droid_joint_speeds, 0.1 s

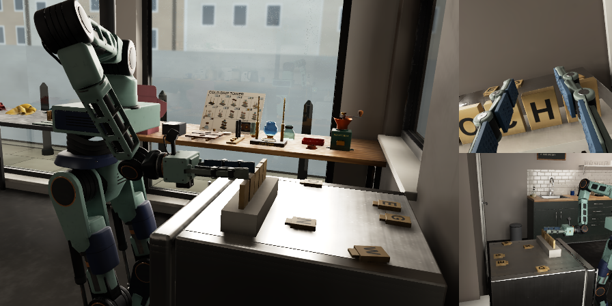R joints 75 76 22 127 115 82 -29, 492 -200 968, 100 2 5, 2 -100 1, 54. Torso joints 437. Base. Camera 700 -1046 1205, -27 94 -22, 96 28 4

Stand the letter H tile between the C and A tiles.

[0.11, -0.26, -0.01, 0.30, -0.03, 0.03, -0.01, 0.32, -0.001, 0.000, 0.000, 0.00]
